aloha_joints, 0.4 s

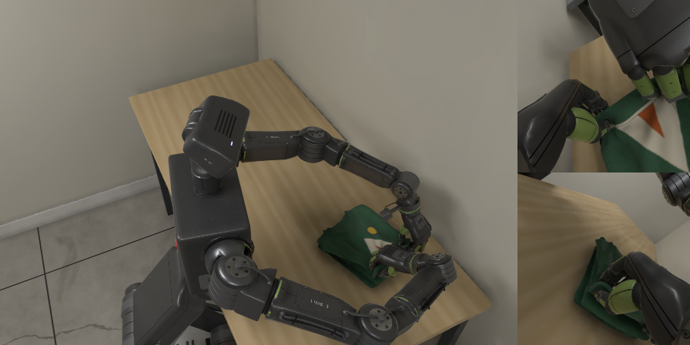R joints 75 29 -88 63 133 -81 -99, 475 -93 69, -13 22 -97, -52 81 26, 3, tips 18 43 122, 21 62 126, 4 60 125, -12 57 122, -27 58 109. L joints 79 6 -86 53 85 -63 -12, 585 -22 68, -13 21 -97, -52 82 25, 6, tips 14 -41 123, 22 -61 126, 4 -61 126, -12 -60 122, -28 -61 109. Torso joints 410. Base. Camera 14 -785 1261, 12 70 -71, 98 -20 -3
[1.384, 0.101, -1.507, 0.918, 1.475, -1.103, -0.210, 0.06, 0.014, -0.041, 0.123, 0.022, -0.061, 0.126, 0.004, -0.061, 0.126, -0.012, -0.060, 0.122, -0.028, -0.061, 0.109, 1.302, 0.512, -1.541, 1.094, 2.327, -1.421, -1.719, 0.04, 0.018, 0.043, 0.122, 0.021, 0.062, 0.126, 0.004, 0.060, 0.125, -0.012, 0.057, 0.122, -0.027, 0.058, 0.109, 0.410, 0.000, 0.000, 0.000]

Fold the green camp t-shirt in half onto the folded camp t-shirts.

[1.388, 0.082, -1.503, 0.890, 1.478, -1.107, -0.220, 0.30, 0.015, -0.025, 0.125, 0.021, -0.068, 0.125, 0.004, -0.068, 0.125, -0.012, -0.068, 0.122, -0.027, -0.070, 0.109, 1.305, 0.514, -1.537, 1.082, 2.328, -1.435, -1.726, 0.32, 0.014, 0.022, 0.124, 0.021, 0.069, 0.125, 0.004, 0.068, 0.125, -0.013, 0.069, 0.122, -0.028, 0.070, 0.110, 0.410, 0.000, 0.000, 0.000]
